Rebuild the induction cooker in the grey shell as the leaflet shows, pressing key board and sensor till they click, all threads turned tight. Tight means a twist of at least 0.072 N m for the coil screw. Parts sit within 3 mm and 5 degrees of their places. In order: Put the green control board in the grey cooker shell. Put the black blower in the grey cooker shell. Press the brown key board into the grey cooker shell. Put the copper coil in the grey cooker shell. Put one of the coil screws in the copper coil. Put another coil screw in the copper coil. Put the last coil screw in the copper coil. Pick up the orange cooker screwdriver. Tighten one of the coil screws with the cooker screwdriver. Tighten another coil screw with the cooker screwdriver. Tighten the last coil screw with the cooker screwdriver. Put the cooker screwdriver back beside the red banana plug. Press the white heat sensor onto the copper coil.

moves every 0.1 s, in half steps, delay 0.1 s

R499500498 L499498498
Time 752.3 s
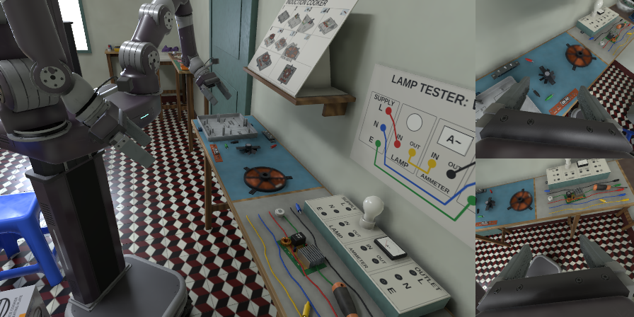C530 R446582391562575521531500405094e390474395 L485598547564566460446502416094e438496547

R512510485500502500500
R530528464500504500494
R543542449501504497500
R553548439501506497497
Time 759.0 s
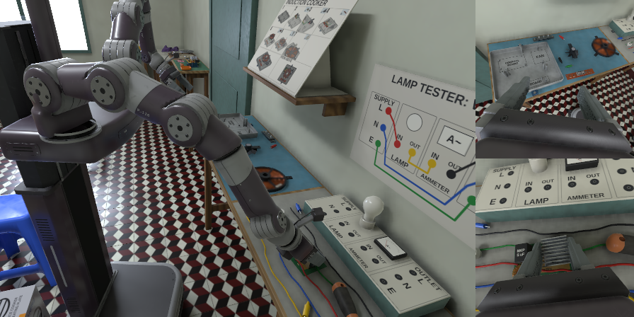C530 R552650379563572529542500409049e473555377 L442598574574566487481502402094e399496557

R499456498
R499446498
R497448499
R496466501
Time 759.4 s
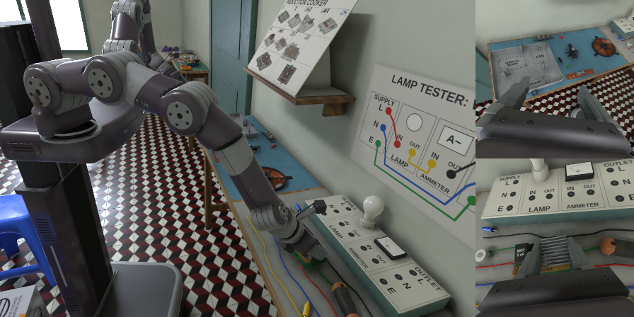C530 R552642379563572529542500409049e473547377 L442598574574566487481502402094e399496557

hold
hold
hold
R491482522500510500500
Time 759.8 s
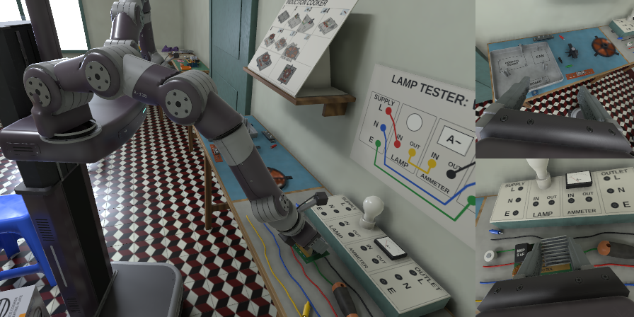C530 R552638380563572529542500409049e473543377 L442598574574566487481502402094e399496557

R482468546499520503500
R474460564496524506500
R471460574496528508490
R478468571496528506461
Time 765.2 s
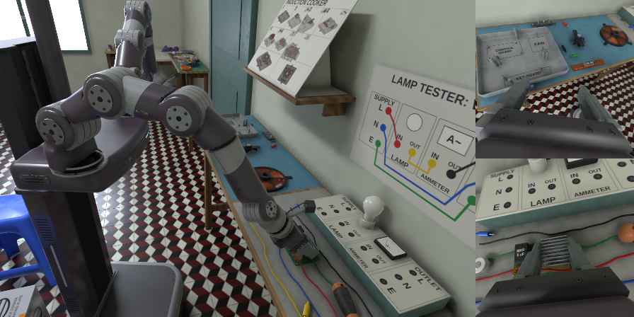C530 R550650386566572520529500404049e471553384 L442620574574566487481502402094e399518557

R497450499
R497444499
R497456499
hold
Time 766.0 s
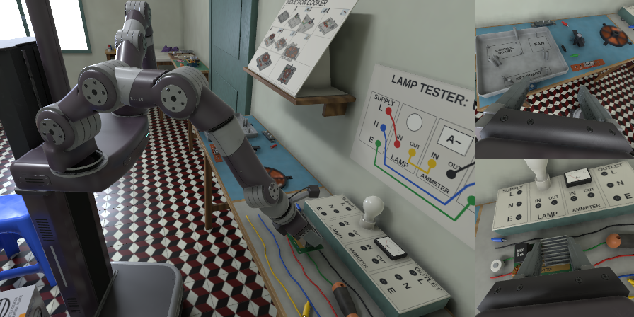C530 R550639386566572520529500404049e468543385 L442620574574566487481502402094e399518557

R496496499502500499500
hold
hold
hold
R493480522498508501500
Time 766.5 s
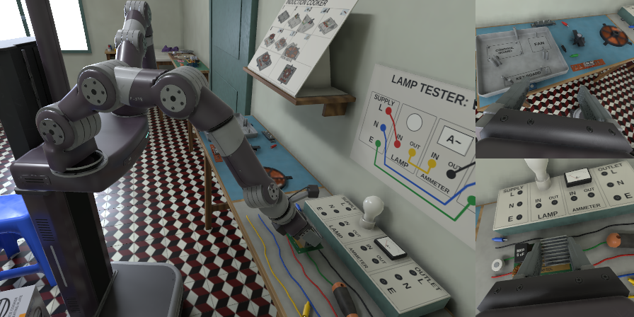C530 R550638386566572521529500404049e468543385 L442620574574566487481502402094e399518557

R488462549496518499500
R485452567494524500500
R486452575494526502500
R492462575497524503500
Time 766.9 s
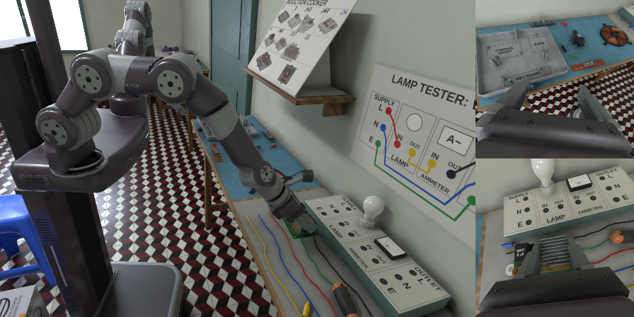C530 R548632395568572510518497402049e464537394 L442620574574566487481502402094e399518557

R495476572499522503500e430556554 Le500498500
R496484573502522499500e437574550 Le501500502
R501486580502524495500e462562549 Le503500501
R505492587502524495500e494542555 Le500498500
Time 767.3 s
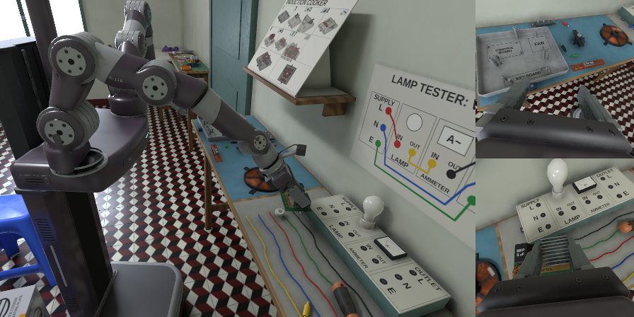C530 R548626411568574496500495400050e450547407 L442620575574566487481502402094e399518557

R510500590503524497500e516526558
R510510590505522496500e526528561 Le500500500
R510518590507520495500e529530560
R511520585507518495500e528532562
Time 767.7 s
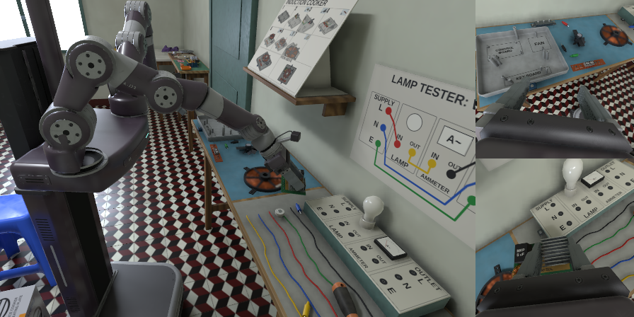C530 R550627431568572484481496402050e452555420 L442620575574566487481502402094e399518557

R509518575507518495500e526534557 Le500502500
R505512556506512498500
R500504525504504499500
hold
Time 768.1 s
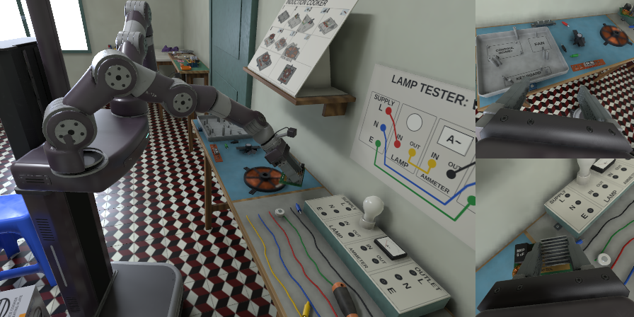C530 R552631448567571478468500405050e457561432 L442620575574566487481502402094e399518557

hold
R499496498500500500500
hold
hold
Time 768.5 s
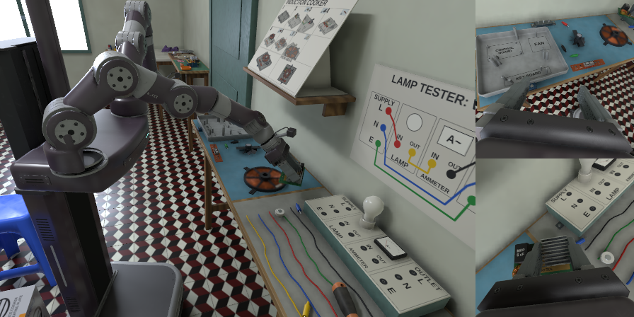C530 R553631448567571478468501405050e457562432 L442620574574566487481502402094e399518557

B500502502
B500508511
B500518523
B500528536
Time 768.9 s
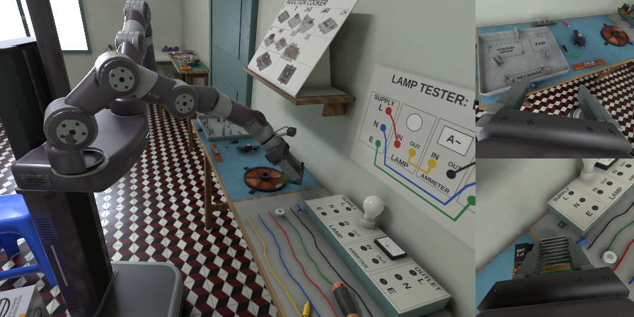C530 R553631452567571479469501405050e457562435 L441620576574566488482502402094e397518558

B499537548
B498544558
B498550564
B497554570
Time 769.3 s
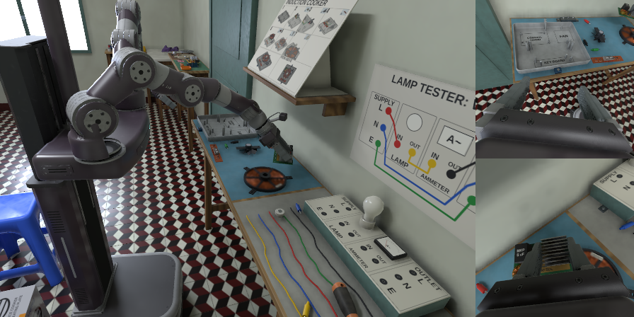C530 R550632491570571489483501401050e458562461 L422620599575566498496502400094e381518574

R497496497 B497556573
B497555573
B497555572
B497552568
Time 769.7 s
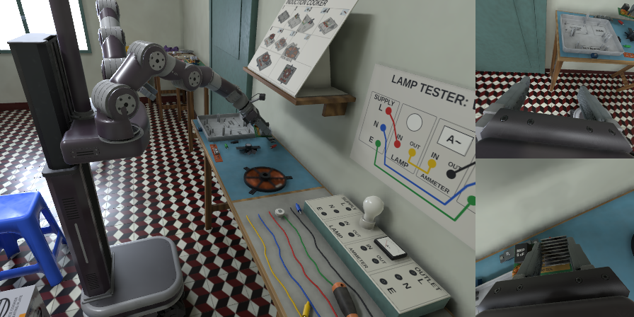C530 R534631551570571504505501400050e451562501 L385620628574566515518502402094e351518595

B497546560
B498540552
B499531541
B500522530
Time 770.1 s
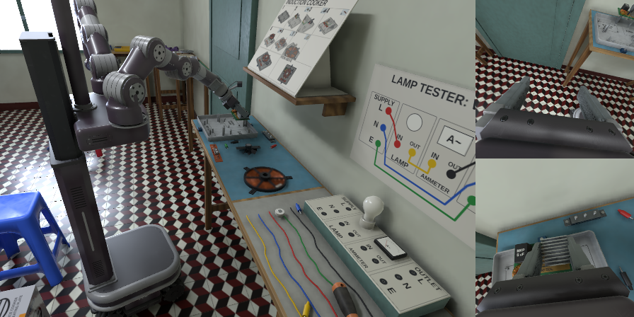C530 R510631599569571517524501403050e439562533 L349620646570565529537502407094e322518607

B500513517
hold
hold
R502522493e503512508 B500500500
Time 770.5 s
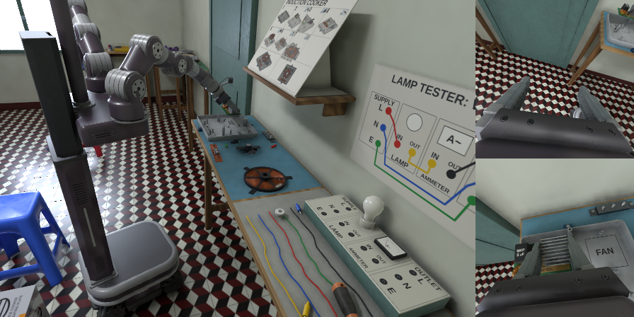C530 R501631612567571522530501405050e433562543 L338620650568566533542502409094e313517609

R502546493500500500500e507524513
R501552496
R501544496500500500500
R502532493
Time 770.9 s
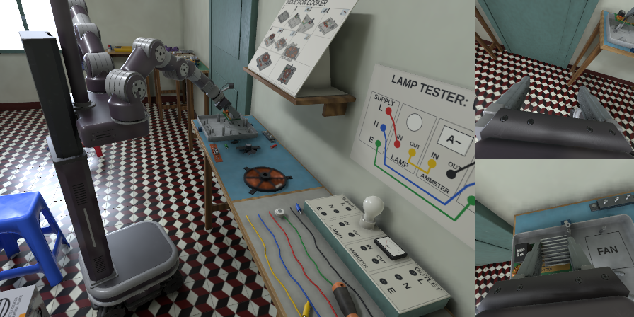C530 R502640611567571521530501405050e435566544 L338620649568566533542502409094e313518609

R500520494
R499514496
R499514498
R501510497500500500500
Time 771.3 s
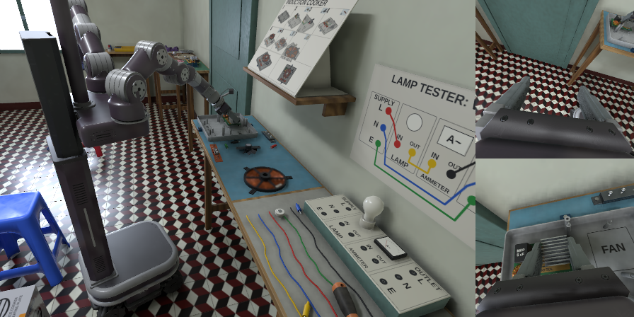C530 R502646611567571521529501404050e435571545 L338620649568566533542502409094e313518609

hold
hold
R501502496500500500513
hold
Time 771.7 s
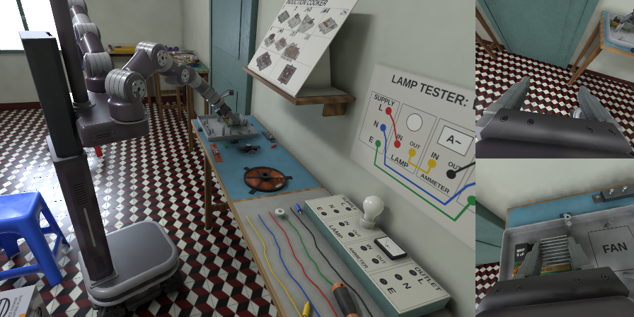C530 R502647611567571521529500404050e435572545 L338620649568566533542502409094e313518610

R499502496502500499500
R499498498
R490486495
R475464490
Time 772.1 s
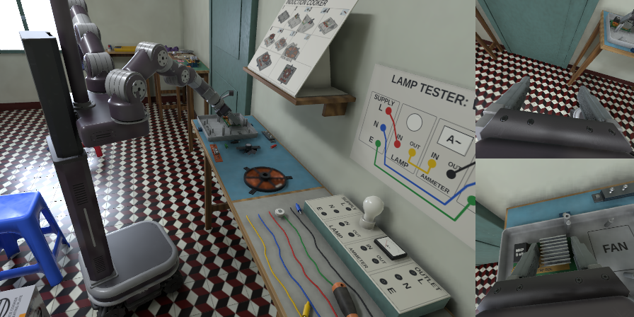C530 R502647611567571521529500404063e435572545 L338620649568566533542502409094e313518609

R468450482
R466448470
R473456448500502500495
R487470422499504498500
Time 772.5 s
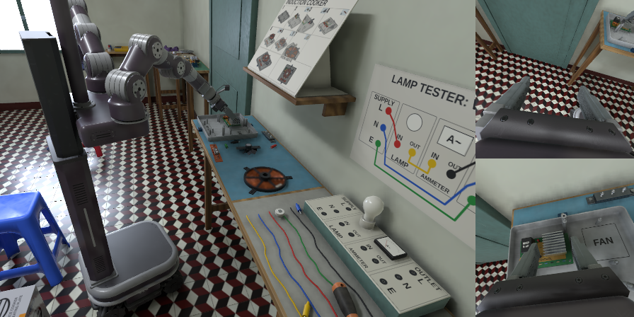C530 R496638607567571522530501405063e431562541 L338620649568566533542502409094e313518609

R498482403499506496496
R500488398501506496500e488458441 Le501502502
R500490404501506497497e491456450 Le501502502
R501492413499506498500e494460458 Le500500500
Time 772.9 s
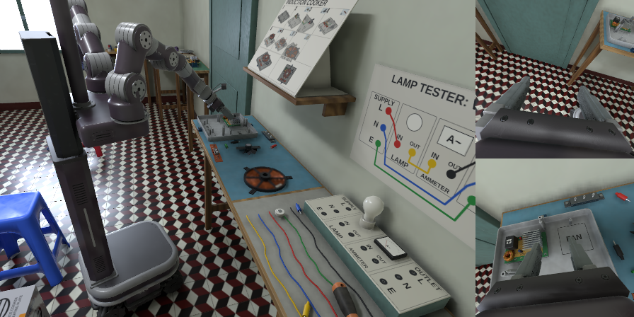C530 R494633589570569520527501404053e427552528 L338620649568566533542502409094e313518610

R501494436e496474470
R502498470e497490486
Re500498500
R501500497
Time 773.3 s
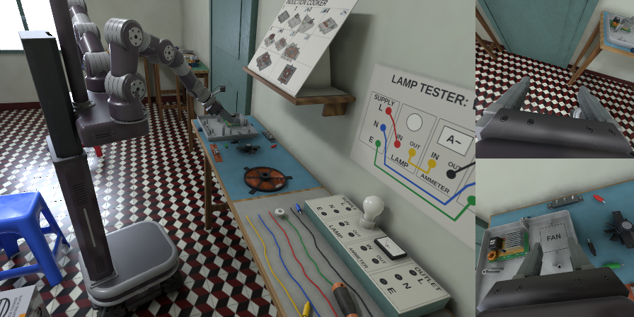C530 R494632576571568519525501403050e426546521 L337620649568566533542502409094e313518610

hold
B499497500
B496487500
B491473500
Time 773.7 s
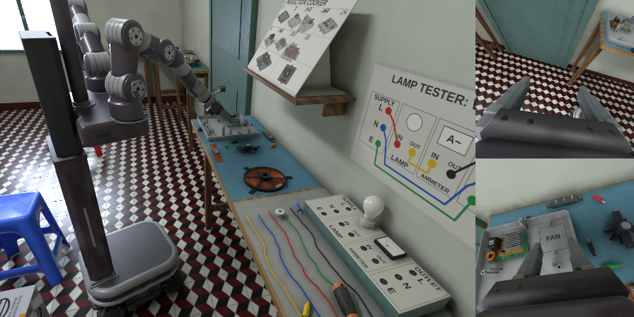C530 R494632576571568518525500403050e426546521 L338620649568566533542502409094e313518609

B487460499
B485451499
B483447499
B483446499
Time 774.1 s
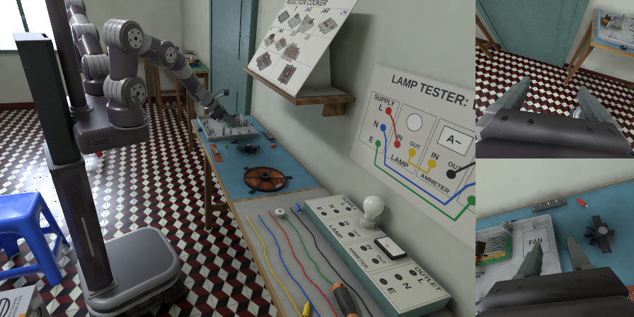C530 R500632559571568518524500403050e432546504 L343620632568566533542502409094e319517593

B484450499
B487457500
B490468500
B494481499
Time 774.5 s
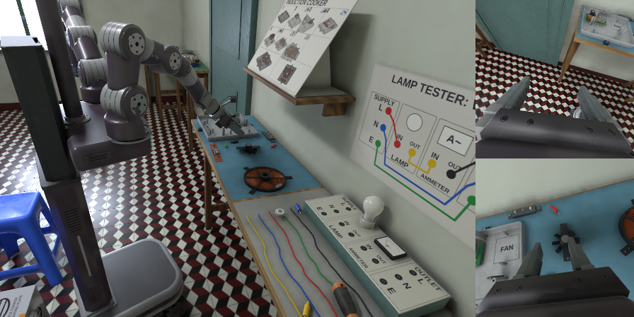C530 R507632536571568518524501403050e439546482 L351620610568566533542502409094e326518571

hold
hold
hold
hold
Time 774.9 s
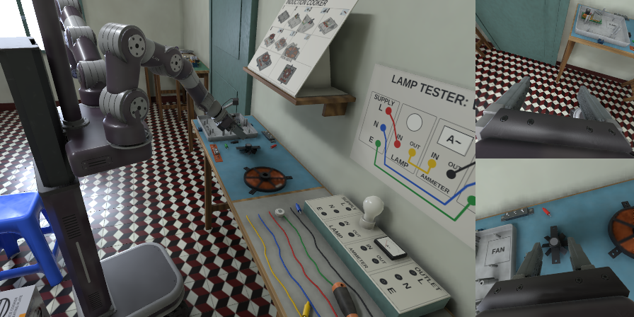C530 R508632531571568518524500403050e440546477 L352620606568566533542502409094e327518566

hold
R515528495e514516514
R529556503500498500500e528536524 Le498502501
R532554508e530536525
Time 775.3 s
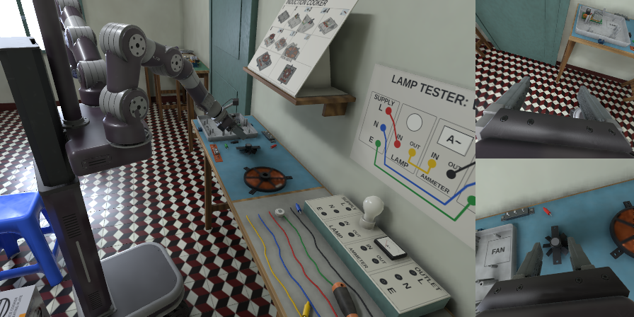C530 R509635531571568518524500403050e442547479 L352620606568566533542502409094e327518566

R532540508502498499500
R529528505
R523520505
R513510502
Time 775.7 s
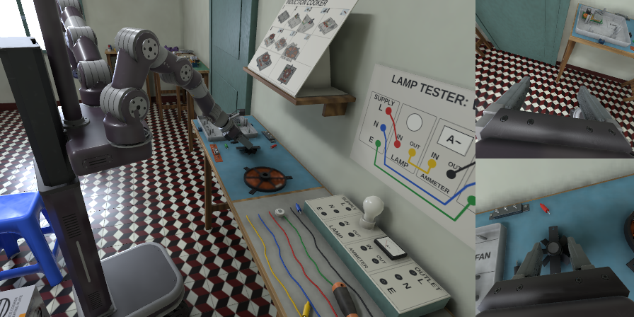C530 R516645533570569519525500403050e447555483 L352620606568566533542502409094e327518567

hold
hold
hold
R499498498500500500460
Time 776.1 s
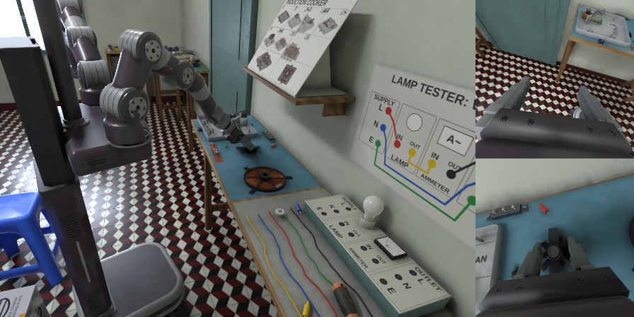C530 R518646534571568519525501403050e449557483 L352620606568566533542502409094e327518567

R499498498500500500460
R499498498500500500467
hold
R501496497
R501478497
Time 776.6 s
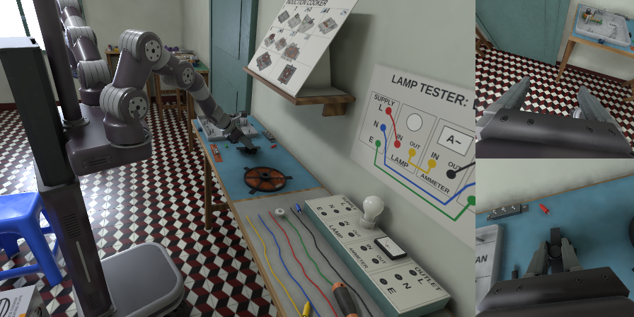C530 R518646534570568519525500403028e448557484 L352620606568566533542502409094e327518567

R499456498
R499448496
R499450498
R501470497
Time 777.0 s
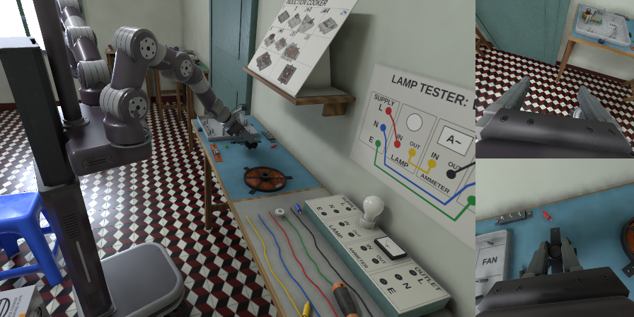C530 R518637534571568519526501403028e448551482 L352620606568566533542502409094e327518567

hold
hold
hold
R499498498
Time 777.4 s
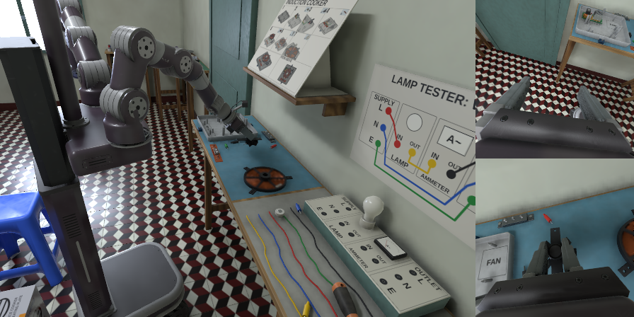C530 R518635534571568519525500403028e447548482 L352620606568566533542502409094e327518567

hold
hold
R500498500
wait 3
R502490529502498499500
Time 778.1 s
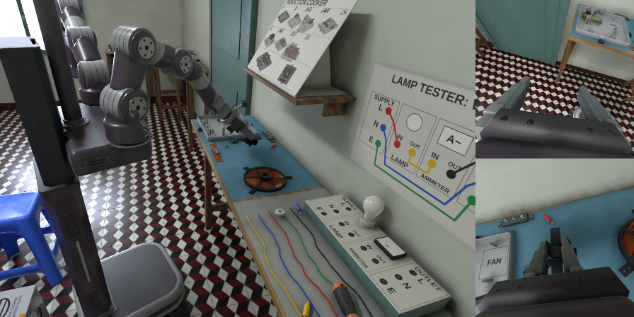C530 R518635534570568519525500403028e447548482 L352620606568566533542502409094e327518567

R503480563501496497500
R501478582501496497500
R498476592502494499500
R491476594502492499500
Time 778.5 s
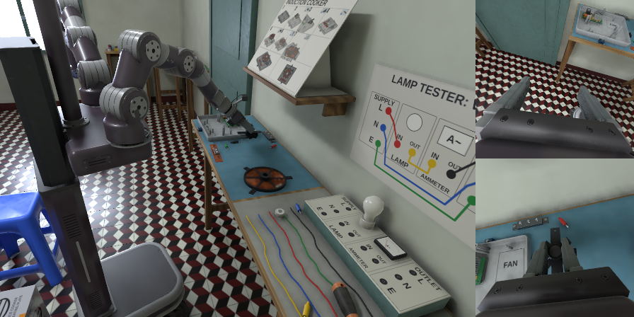C530 R519631548571567521527501404028e448549489 L352620606568566533542502409094e327518567

R484480593502492499500
R476484593503492501500
R469488592503492501500
R465492582503492501500
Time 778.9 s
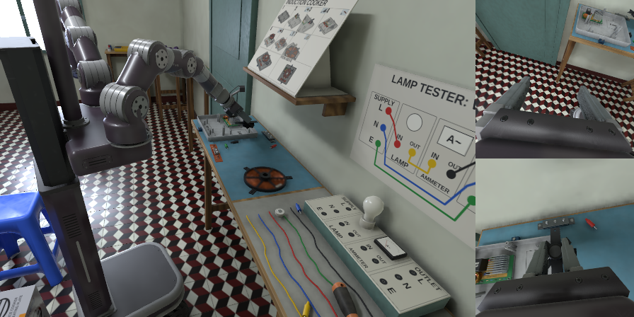C530 R515628570569568525533501405028e448552501 L352620606568566533542502409094e327518566

R468494566503492501500
R480494539503494501500
hold
hold
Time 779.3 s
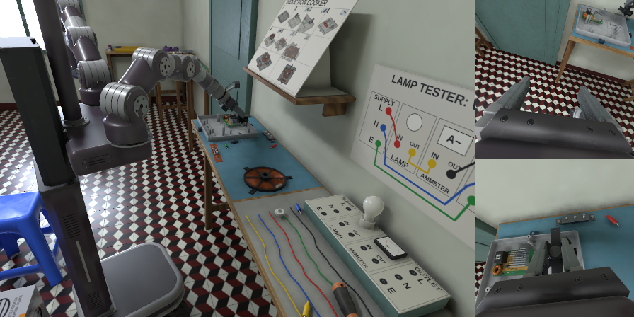C530 R510627582567568528537502407028e446557508 L352620606568566533542502409094e327518566

hold
hold
hold
R499522498
R500546500498500501500
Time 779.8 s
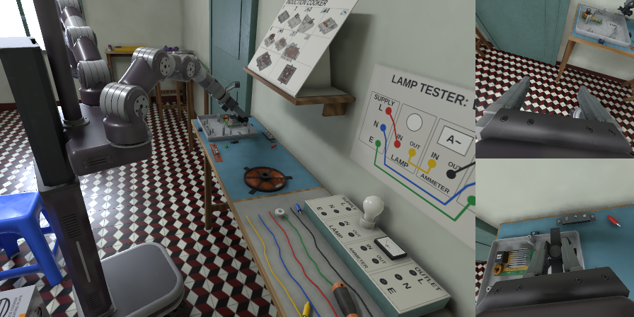C530 R510627582567568529537503407028e446557508 L352620606568566533542502409094e327518566

R501556502
R501552502
R500542500
R499526498
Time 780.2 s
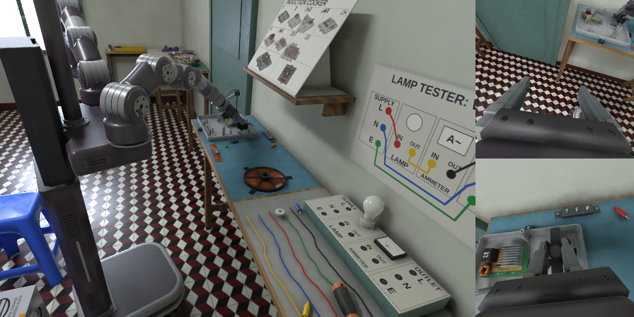C530 R510639583567569528537502407028e446567510 L352620606568566533542502409094e327518566

R499518496
R499514496
R501512497
hold
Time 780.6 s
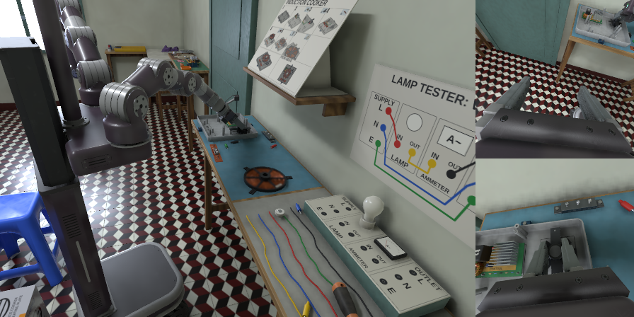C530 R510644582567569528537502407028e447572510 L352620606568566533542502409094e327518566

hold
R501502497500500500522
hold
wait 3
R501500497
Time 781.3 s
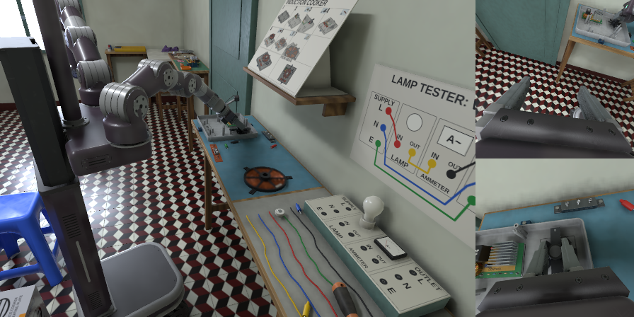C530 R510644583567569528537502407036e447572510 L352620606568566533542502409094e327518566

R497492497
R483474489
R469456483
R459452474
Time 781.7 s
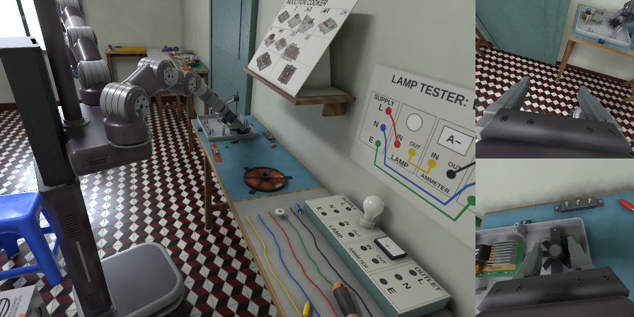C530 R509643582567569528537502407050e446569510 L352620606568566533542502409094e327518566

R456456465
R455472444498502501500
R452490424
R451500415499504498500
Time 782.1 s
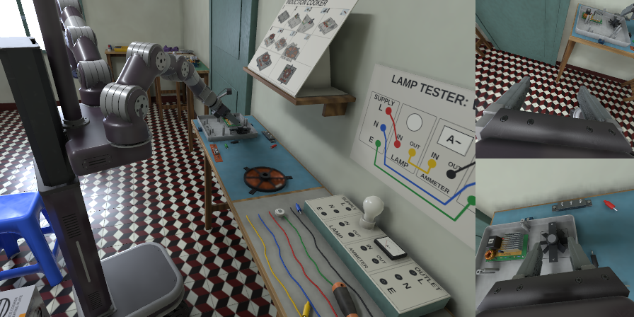C530 R499634574567568528537502407050e440555504 L352620606568566532542502409094e327518566

R452504413e467472448
R452506411499504498500e469476447
R450510412499506498500e467478448
R452512413499508498500e468484458
